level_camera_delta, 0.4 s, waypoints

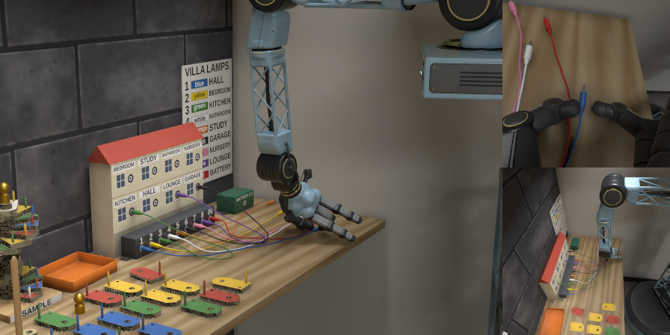R 189 697 2169, 44 76 47, 81 -11 -57, 16, tips 0 -21 157, 30 125 157, 0 19 160, -30 125 156. Base. Camera 709, 0 23 97, 100 0 0

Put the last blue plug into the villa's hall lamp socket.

R501505499500500500501t500500500m500500500r500500500 B500500500
